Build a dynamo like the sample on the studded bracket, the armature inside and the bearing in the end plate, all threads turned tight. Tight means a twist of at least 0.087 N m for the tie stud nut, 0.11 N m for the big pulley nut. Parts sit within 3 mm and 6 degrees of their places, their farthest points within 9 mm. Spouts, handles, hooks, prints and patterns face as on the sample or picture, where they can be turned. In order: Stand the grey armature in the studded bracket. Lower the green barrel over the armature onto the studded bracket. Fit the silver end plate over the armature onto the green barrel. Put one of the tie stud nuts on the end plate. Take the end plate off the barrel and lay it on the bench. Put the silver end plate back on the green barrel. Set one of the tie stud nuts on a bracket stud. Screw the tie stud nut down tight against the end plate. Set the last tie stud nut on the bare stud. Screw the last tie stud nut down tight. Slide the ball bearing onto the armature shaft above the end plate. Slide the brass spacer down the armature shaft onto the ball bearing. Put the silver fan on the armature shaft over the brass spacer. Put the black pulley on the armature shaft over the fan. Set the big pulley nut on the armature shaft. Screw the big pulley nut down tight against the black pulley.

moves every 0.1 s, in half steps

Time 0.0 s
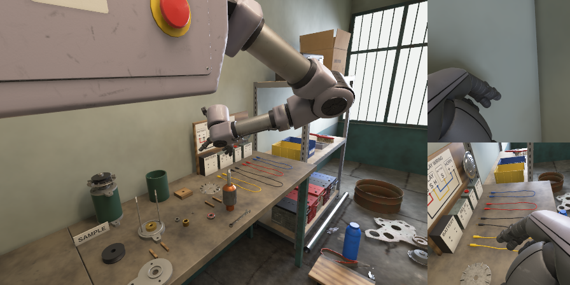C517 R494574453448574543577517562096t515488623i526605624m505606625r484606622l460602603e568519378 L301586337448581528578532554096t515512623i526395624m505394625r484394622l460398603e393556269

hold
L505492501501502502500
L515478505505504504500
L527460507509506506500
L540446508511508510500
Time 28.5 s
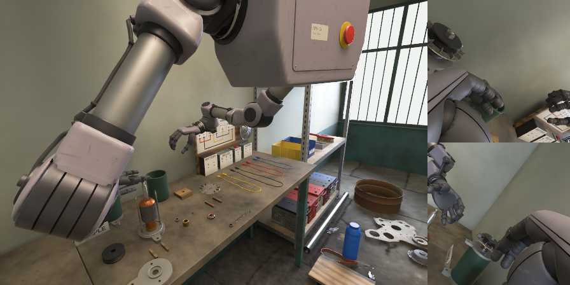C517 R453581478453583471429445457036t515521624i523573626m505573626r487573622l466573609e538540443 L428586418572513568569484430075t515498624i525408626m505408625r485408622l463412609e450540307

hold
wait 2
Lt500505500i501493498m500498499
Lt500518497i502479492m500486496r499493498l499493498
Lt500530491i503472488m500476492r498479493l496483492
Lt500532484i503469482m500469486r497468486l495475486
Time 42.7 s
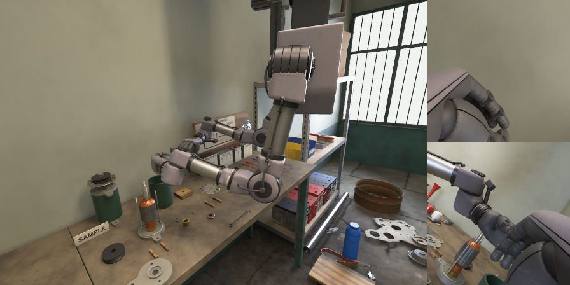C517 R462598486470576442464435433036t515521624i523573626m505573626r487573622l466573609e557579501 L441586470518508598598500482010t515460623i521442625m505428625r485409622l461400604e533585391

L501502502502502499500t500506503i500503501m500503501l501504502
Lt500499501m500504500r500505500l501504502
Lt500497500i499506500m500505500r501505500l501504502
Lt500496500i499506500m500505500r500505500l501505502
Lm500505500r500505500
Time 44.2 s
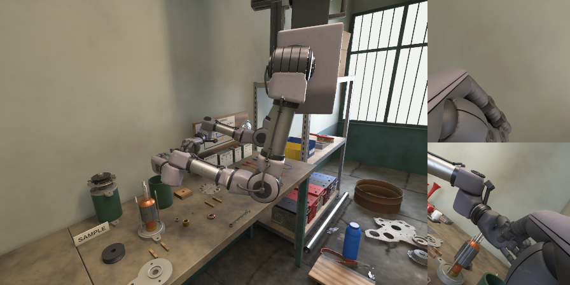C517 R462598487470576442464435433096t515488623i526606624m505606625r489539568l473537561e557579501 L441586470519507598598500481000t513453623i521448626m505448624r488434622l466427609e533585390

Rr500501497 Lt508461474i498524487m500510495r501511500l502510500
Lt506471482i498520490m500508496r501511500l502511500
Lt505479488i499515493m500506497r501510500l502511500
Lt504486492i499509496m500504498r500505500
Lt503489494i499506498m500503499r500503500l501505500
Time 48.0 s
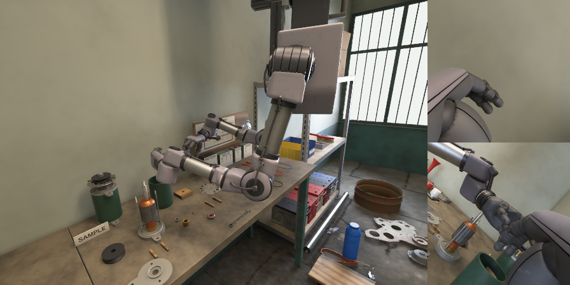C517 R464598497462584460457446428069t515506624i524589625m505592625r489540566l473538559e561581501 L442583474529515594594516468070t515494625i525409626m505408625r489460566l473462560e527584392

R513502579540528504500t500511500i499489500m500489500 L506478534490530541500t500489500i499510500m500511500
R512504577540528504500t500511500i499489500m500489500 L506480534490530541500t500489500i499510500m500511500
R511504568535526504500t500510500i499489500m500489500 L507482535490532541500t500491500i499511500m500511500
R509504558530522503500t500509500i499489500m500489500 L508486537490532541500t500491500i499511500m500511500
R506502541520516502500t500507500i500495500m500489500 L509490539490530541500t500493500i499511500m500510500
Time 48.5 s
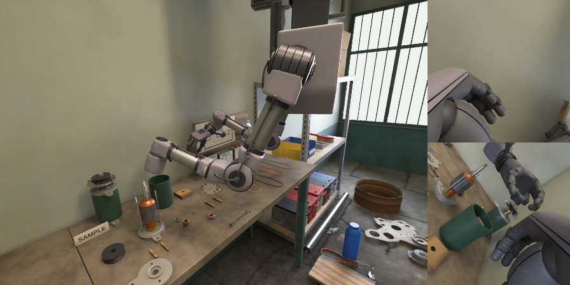C517 R466599517454589497441467426036t515522624i523571626m505574625r489540566l473538559e567583499 L444579483544537582570543443037t515478625i523425626m505426625r489460566l473462560e515579400

R501500525513510502500t500502500i500496500m500495500 L511494538490530541500t500497500i499506500m500505500
R502502511i500499500 L511498538490530541500i500502500m500501500
Rt501507499i499494499m500496499r500500499 L510502536490532541500t500491498i500505499m500505499r500500499l500500499
R500500500t500501500i500499500m500498500r500500501 L509510530490532541500t500499500i500502500m500502500r500499500
Rt500503500i500498500m500498500r500500501 L508516528490530541500t500495499i500504499m500503499
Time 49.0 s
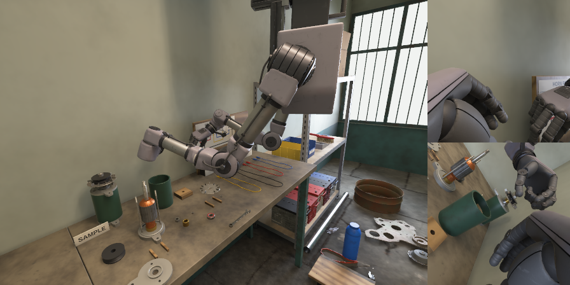C517 R467599521454588504438471427022t516528624i522565625m505567625r489540565l473538559e568583498 L447581491547560565532557424021t515470624i522434625m505433625r489460566l473462559e506573412

Rt499498500i500502500 L507524524490530541500t500503500i500499500m500499500r500500501
L508528521490530541500t500502500l500500501
Rt500499500 L507530519490530541500m500499501
L508528521490530541500
L508530521490532541500
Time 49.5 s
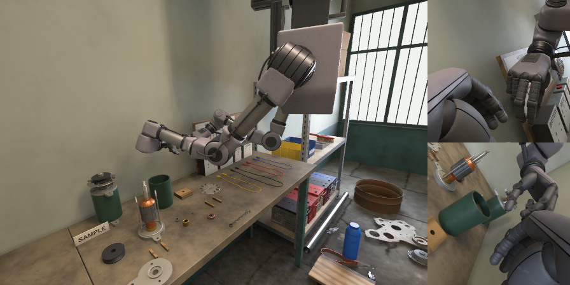C517 R467599521454588504438471427025t515527624i522567625m505566625r489540566l473538559e568583498 L449588496536580548490554416024t515473624i522433625m505433626r489460567l473462560e501566423

L511530522491532543500
L510530520490530541500
L509530518490528541500
L508528516489526537500
L508524514491524531500
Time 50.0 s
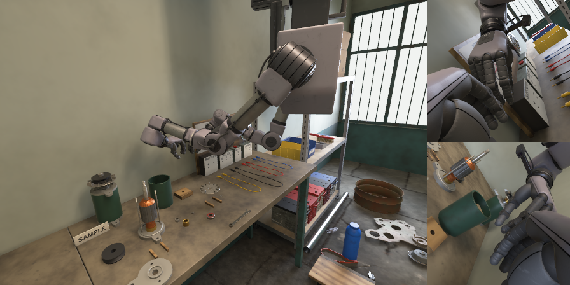C517 R467599521454588504438471427025t515527624i522567625m505566625r489540566l473538559e568583498 L450597501515593534451536421025t515473624i522433625m505433626r489460567l473462560e501560434

L506518510495516522500
L502510508498510515500
hold
hold
hold
hold
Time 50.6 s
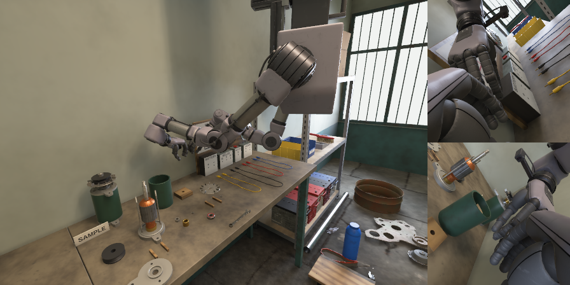C517 R467599521454588504438471427025t515527624i522567625m505566625r489540566l473538559e568583498 L451599502506595530441528424025t515473624i522433625m505433626r489460567l473462560e503559438

hold
B500504497
B500512493
B501521487
B501530482
B502537477
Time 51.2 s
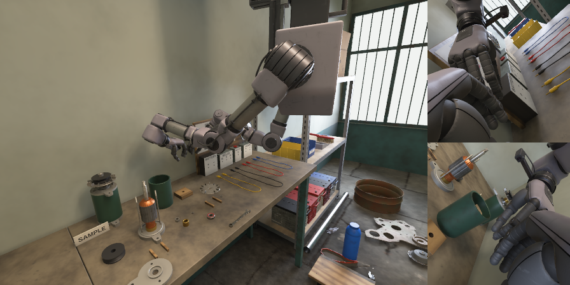C517 R466599518454588506436471429025t515527624i522567625m505566625r489540566l473538559e567583492 L450599500507595530439528426025t515473624i522433625m505433626r489460567l473462560e499559433

B502545472
B503552467
B503558463
B504563460
L499500498 B504566459
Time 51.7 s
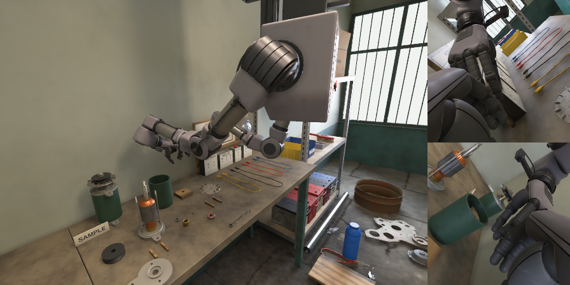C517 R463599507455588511428471437025t515527624i522567625m505566625r489540566l473538559e560583469 L445599491511595529430528434025t515473624i522433625m505433626r489460567l473462560e486559419

B504570456
B505572454
B505576452
B505576453
B505573454
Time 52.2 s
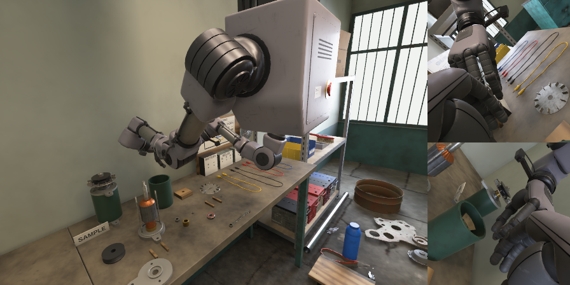C517 R457599492457588518419471450025t515527624i522567625m505566625r489540566l473538559e547583440 L436599479515595527420528446025t515473624i522433625m505433626r489460567l473462560e466559402

R502500503502500499500 B505573454
B504568457
B504566459
B504561462
B503555465
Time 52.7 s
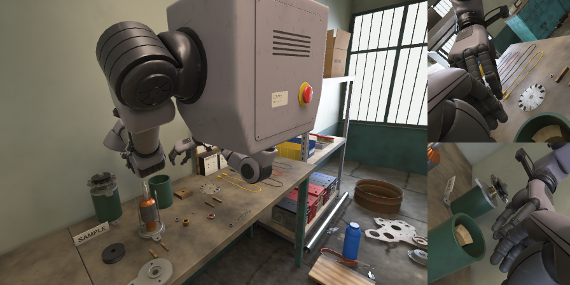C517 R449599480461588525412471463025t515527624i522567625m505566625r489540566l473538559e530583414 L427599470519595524413528459025t515473624i522433625m505433626r489460567l473462560e444559389

B502549468
B502542473
B502534479
B501526484
B500517490
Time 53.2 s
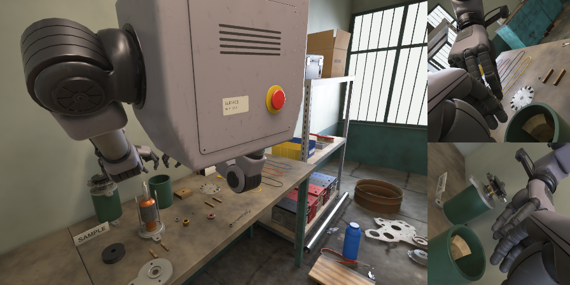C517 R443599473463588529409471471025t515527624i522567625m505566625r489540566l473538559e518583401 L420599466521595522410528467025t515473624i522433625m505433626r489460567l473462560e430559384

B500508495
hold
hold
hold
hold
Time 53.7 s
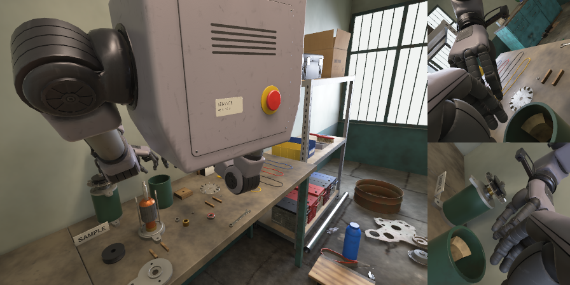C517 R443599473463588529408471472025t515527624i522567625m505566625r489540566l473538559e517583399 L420599465522595522410528468025t515473624i522433625m505433626r489460567l473462560e429559383

hold
hold
R499506498 L499506498
R495516496 L496516493
R490530492500498500500 L491530489500498500500
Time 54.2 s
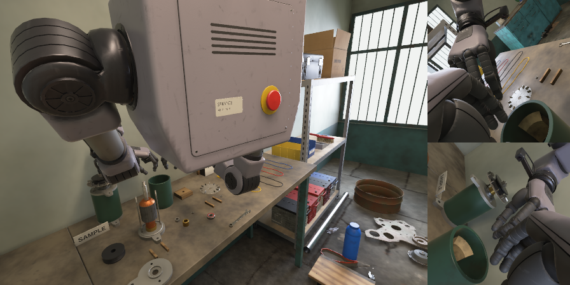C517 R443601472463588529408471472025t515527624i522567625m505566625r489540566l473538559e517583399 L419601465522595522410528468025t515473624i522433625m505433626r489460567l473462560e429560383

R487540487500496500500 L489540486500496500500
R487542487500496500500 L489544486
R489542490 L490542487500498500500
R492534495500498500500 L493532492500498500500
R496528498 L496526498
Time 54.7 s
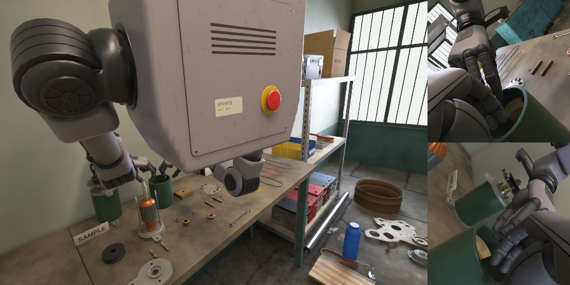C517 R440611470463589528409471469025t515527624i522567625m505566625r489540566l473538559e516583396 L417611462521595522410528466025t515473624i522433625m505433626r489460567l473462560e427562380

R500524500 L500524500
R503522501 L500520500
R500516500 L500516500
R500510500 L500510500
hold
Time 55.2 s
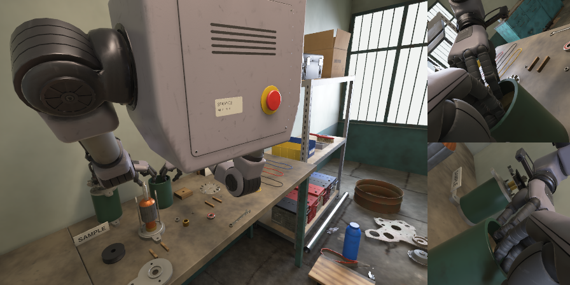C517 R440616470463589528409471469025t515527624i522567625m505566625r489540566l473538559e517584396 L417616462521595522410528466025t515473624i522433625m505433626r489460567l473462560e426561380

hold
Rt500501500i500499500m500498500 Lt500499500i500501500m500503499
Rt500504500i500496500m500495500 Lt500496500i500504500m500506499
Rt500504500m500495500
Rt500504500i500496500m500495500 Lt500496500i500504500m500504500
Rt500504500i500496500m500495500 Lt500497500i500504500m500504500
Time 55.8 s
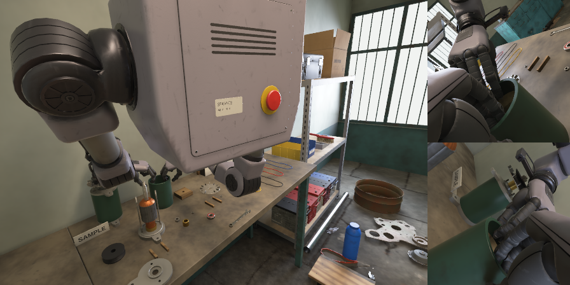C517 R440616470463589528409471469016t515531624i522563625m505561625r489540566l473538559e517584396 L417615462521595522410528466016t515469624i522437625m505438625r489460567l473462560e426561380

Ri500496500m500495500 Lt500497500i500504500m500504500
Rt500504500i500496500m500495500 Lt500497500i500504500m500504500
Rt500504500i500496500m500495500 Lt500497500i500505500m500502500
Rt500504500i500496500m500500499 Lt500497500i500505500m500499500
Rt500504500i500495500 Lt500497500i500505500
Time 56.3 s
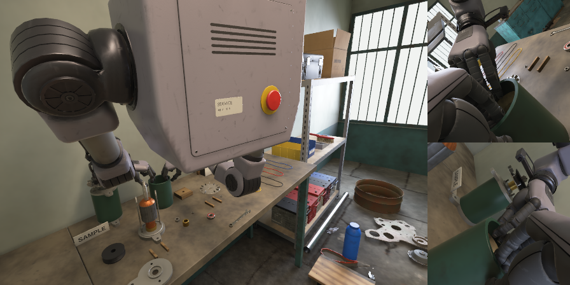C517 R440616470463589528409471469006t515536624i521557625m505556626r489540566l473538559e517584396 L417615462521595522410528466007t515464624i521443626m505441625r489460567l473462560e426561380

Rt500499500i500495500 Lt500497500i500501500
Ri500495500 Lt500497500i500500499
Rt502518493i499492496m500491496r500500498l500500499 Lt500494498i499506498m500504499r500500499l500500499
Rt505536482i499483491m500483491r500500497l500500497 Lt503476489i499517494m500513494r500500497l500500498
Rt507546470i498477486m500478486r500500497 Lt506462477i498525488m500520489l500500497
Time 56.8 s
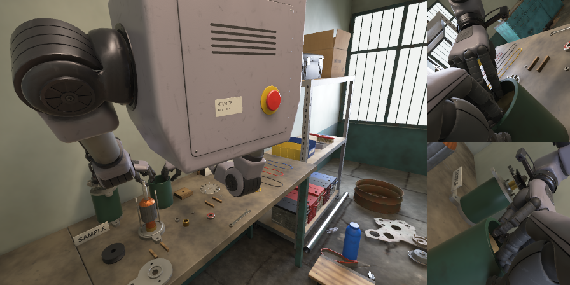C517 R440616470463589528409472469001t515539623i521553625m505556624r489540565l473538558e517584396 L417616462521595522410528466001t515460623i521445626m505443625r489460565l473462559e426561380

Rt508544472r500500497l500500498 Lt507458472i498527485m500521487r500500497
Rm500478487r500500497l500500498 Lt507458472i498528485m500521487r500500497l500500498
Rt509542473r500500497l500500498 Lr500500497l500500498
Rr500500497l500500498 Lt508459473r500500497l500500498
Lr500500497l500500498
